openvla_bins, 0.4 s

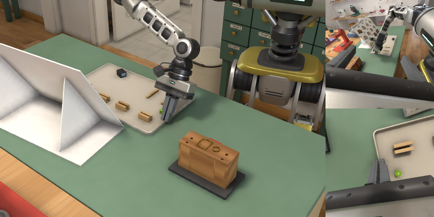R 11 25 1214, -28 94 21, -80 -35 49, 4. L 418 -247 1009, -94 7 33, 32 -18 93, 110. Base. Camera 734, 0 -82 -57

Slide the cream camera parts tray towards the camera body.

131 129 126 128 129 128 0 128 128 128 128 128 128 255 128 128 128
